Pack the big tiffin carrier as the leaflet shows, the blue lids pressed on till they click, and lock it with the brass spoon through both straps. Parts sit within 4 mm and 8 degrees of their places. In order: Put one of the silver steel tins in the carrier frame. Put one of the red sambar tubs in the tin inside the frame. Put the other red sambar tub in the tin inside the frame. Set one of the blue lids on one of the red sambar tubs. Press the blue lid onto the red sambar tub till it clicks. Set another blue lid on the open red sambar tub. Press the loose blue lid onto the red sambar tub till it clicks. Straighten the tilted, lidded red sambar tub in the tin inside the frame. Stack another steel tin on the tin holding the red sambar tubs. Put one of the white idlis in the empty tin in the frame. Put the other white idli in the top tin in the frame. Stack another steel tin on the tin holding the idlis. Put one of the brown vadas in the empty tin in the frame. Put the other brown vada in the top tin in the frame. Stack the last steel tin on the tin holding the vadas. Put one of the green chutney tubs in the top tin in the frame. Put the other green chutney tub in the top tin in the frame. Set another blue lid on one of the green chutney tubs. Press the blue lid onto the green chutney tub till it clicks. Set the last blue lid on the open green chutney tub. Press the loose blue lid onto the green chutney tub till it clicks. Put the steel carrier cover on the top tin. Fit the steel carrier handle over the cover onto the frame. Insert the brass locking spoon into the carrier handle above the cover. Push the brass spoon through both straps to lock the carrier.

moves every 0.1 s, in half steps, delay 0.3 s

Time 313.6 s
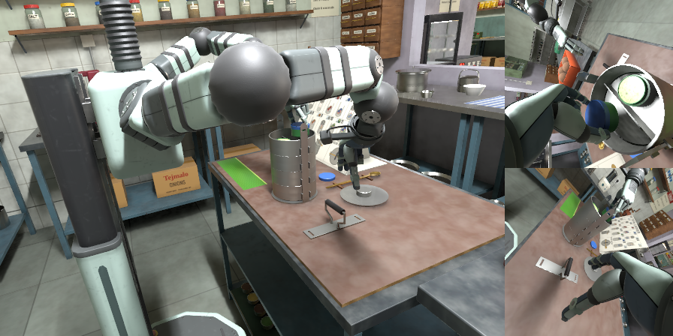C523 R542576405500600500502500600081t513490603i520589604m505590605r492534555e492514338 L528565484524596511456501590035t513495605i512432605m505462553r492465548e453501543

hold
L498508499497500501500
L499518497495500502500
L498528499496500500500
L499530502e511530506
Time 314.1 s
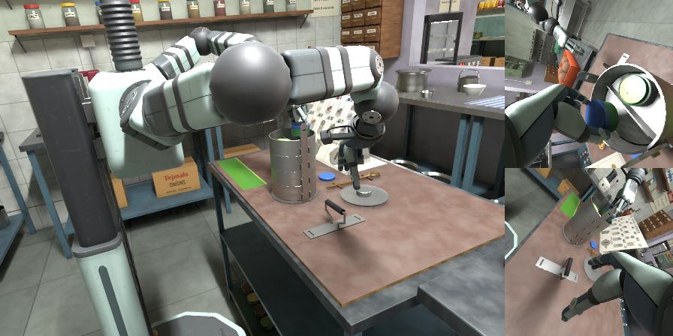C523 R542576405500600500502500600081t513490603i520589604m505590605r492534555e492514338 L528565484524596511456501590035t513495605i512432605m505462552r491464547e454501543

L497526501e509524504
L496520500
L496510500
hold
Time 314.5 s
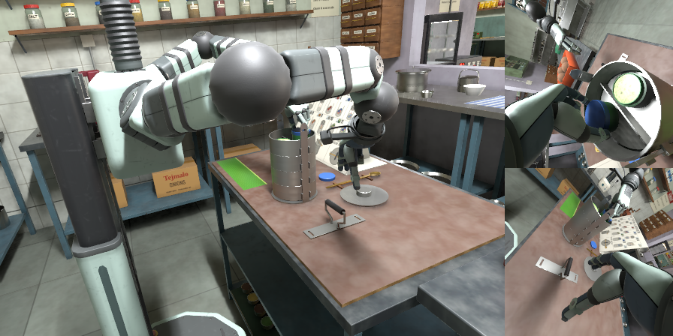C523 R542576405500600500502500600081t513490603i520589604m505590605r492534555e492514338 L528571484524597509456503590035t513495605i512432605m505462552r491464547e455505544

hold
L497498501
Lt500486499i501514498
Lt500495500i500505500
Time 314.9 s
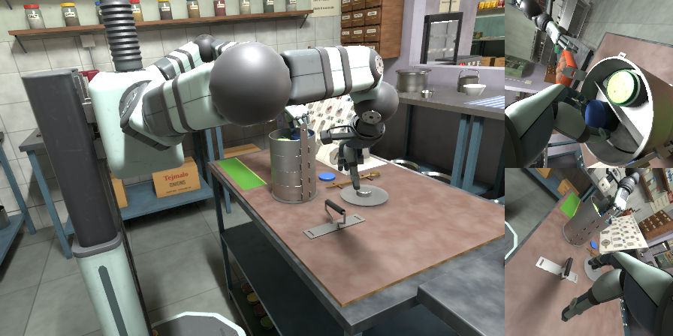C523 R542576405500600500502500600081t513490603i520589604m505590605r492534555e492514338 L528573484524597509456503590035t513495605i512432605m505462552r491464547e456507544

Lt500501500i500499500
hold
Li500499500
Lt500501500
Lt500503500i500497500
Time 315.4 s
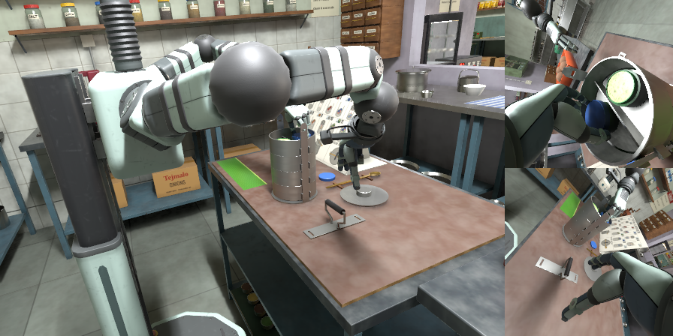C523 R542576405500600500502500600081t513490603i520589604m505590605r492534555e492514338 L528573484524597509456503590037t513497604i512431605m505462552r491464547e456507544

Lt500503500
L497496501t500501500
L497480501t500499500i500497500m500501504r500501504
L499464502t500497500m500502506
L506458507t500497500m500501507r501501504
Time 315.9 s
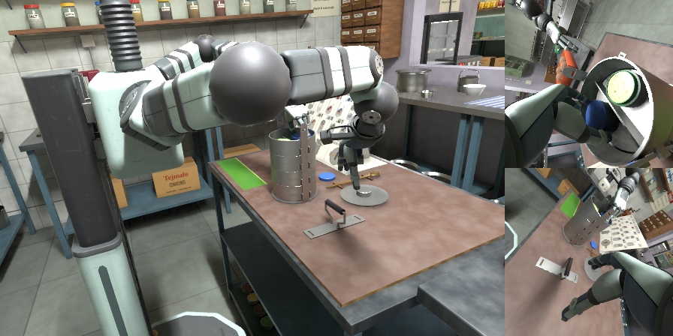C523 R542576405500600500502500600081t513490603i520589604m505590605r492534555e492514338 L528573484524597509456503590041t513499604i512428605m505462552r491464547e456507544

L515462512500502500500t500501500i501496500m500500505r501501505
L534476523t500504500i501494500m500499504
L551496536500504500500r500501504
L557524547m500500502
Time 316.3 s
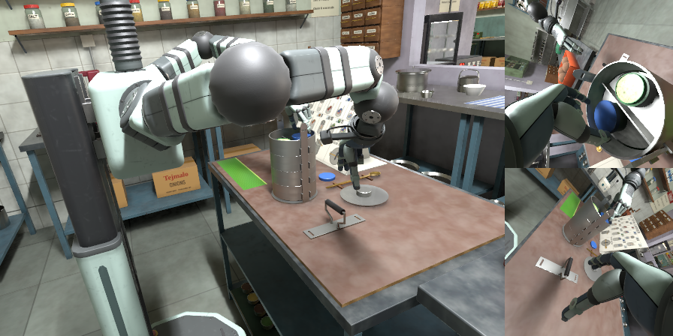C523 R542576405500600500502500600081t513490603i520589604m505590605r492534555e492514338 L529568484524597509456503590040t513498604i512426605m505464557r491465550e455503543

L555550553501504498500
L546570549501504496500
L533582542503504499500
L525590535503504499500e529564492
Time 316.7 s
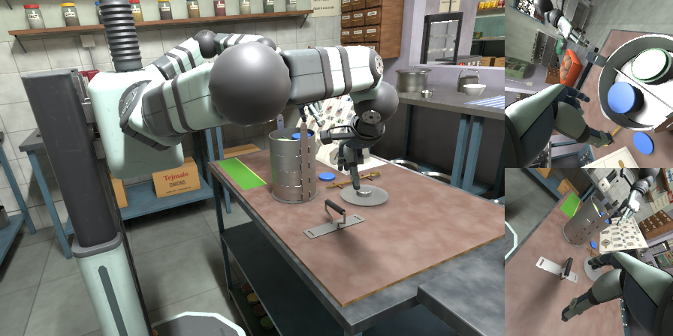C523 R542576405500600500502500600081t513490603i520589604m505590605r492534555e492514338 L539567491524597508458503591047t513501604i513420605m505463562r492467555e458504540

L521594529501504498500
L519598524501504498500
L514594518
L507578509501502498500
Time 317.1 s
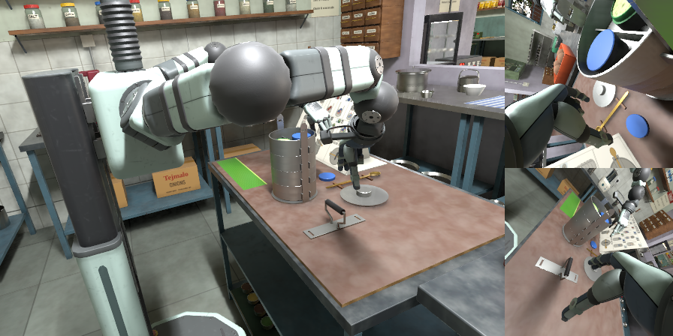C523 R542576405500600500502500600081t513490603i520589604m505590605r492534555e492514338 L548584501525596509461502592047t513502604i513420605m505464562r492467556e465515538

L502558505
L499530504
hold
hold
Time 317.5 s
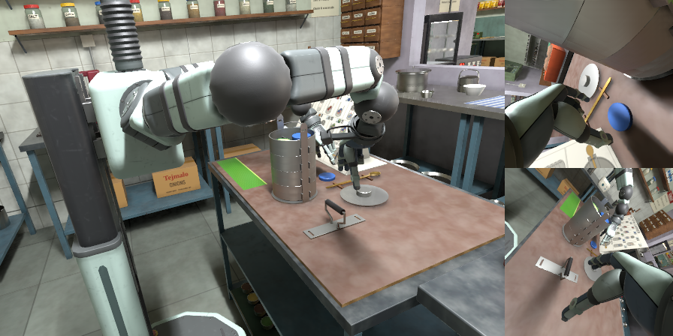C523 R542576405500600500502500600081t513490603i520589604m505590605r492534555e492514338 L552605505525596508463502593047t513502604i513420605m505464562r492467556e469528535

hold
L497514501
L496532500
L496538500
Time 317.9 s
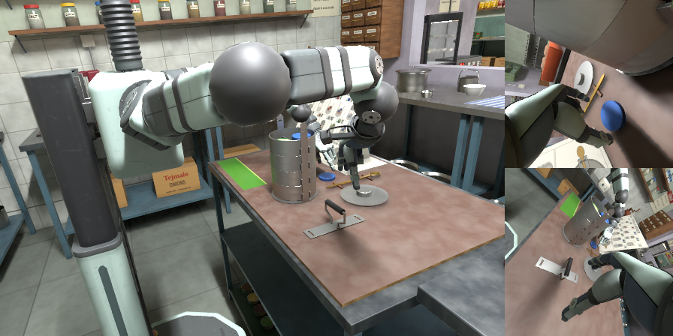C523 R542576405500600500502500600081t513490603i520589604m505590605r492534555e492514338 L552609505526596509463502593047t513502604i513420605m505464562r492467556e470531534

L497534501501498498500
L496528499
L496524500
L497514501
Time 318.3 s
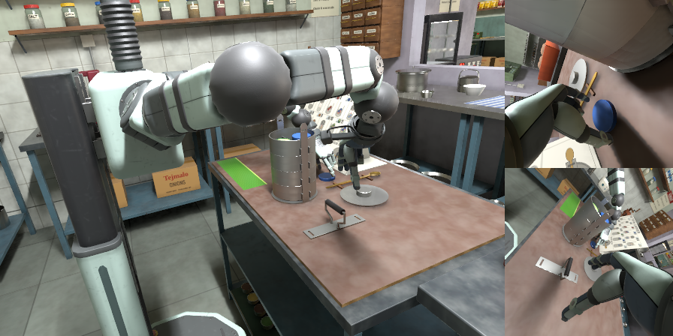C523 R542576405500600500502500600081t513490603i520589604m505590605r492534555e492514338 L552614505526596509463502593047t513502604i513420605m505464562r492467556e471535533

hold
hold
Lt500499500
Lt500497500i499502500
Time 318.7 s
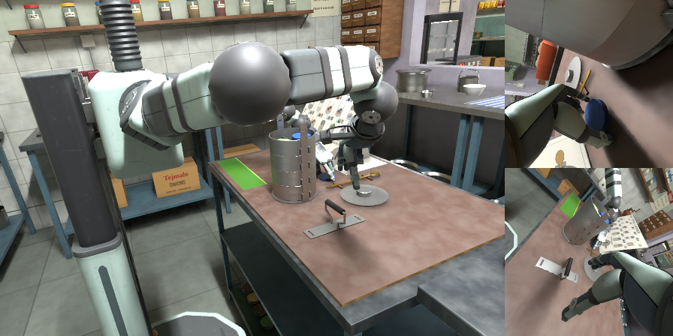C523 R542576405501600500502500600081t513490603i520589604m505590605r492534555e492514338 L552619505527596509462501593048t512502604i513420605m505464562r492467556e471538532

L497502501t500494500i500505500
hold
Lt500493500i500505500
Lt500493500i500506500
Lt501493500i500506500
Lt501493500i500506500
Lt501493501i500506501
Li501506501
L496502500t501494501i501506500
